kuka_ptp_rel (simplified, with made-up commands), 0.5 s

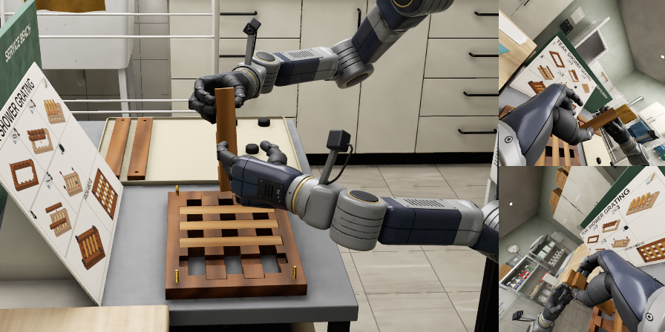R joints 69 46 -93 101 121 -22 16, 502 -45 1124, 0 100 -1, 100 0 0, 28, tips 15 26 124, 23 68 125, 6 68 125, -10 43 56, -22 42 51. L joints 31 9 -18 95 91 -67 12, 493 89 1098, -1 -100 4, -100 1 -5, 32, tips 15 -15 124, 15 -79 125, 6 -44 74, -10 -40 66, -21 -39 60. Torso joints 657. Base. Camera 733 1140 1545, -21 -89 -41, -98 22 2

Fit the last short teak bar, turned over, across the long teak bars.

R: PTP_REL {A1 -0.03, A2 0.17, A3 0.01, A4 0.09, A5 0.00, A6 0.10, A7 0.17}
R: GRIP(13.1)
L: PTP_REL {A1 12.91, A2 0.89, A3 -17.17, A4 -0.79, A5 -0.01, A6 4.42, A7 0.24}
L: GRIP(31.6)
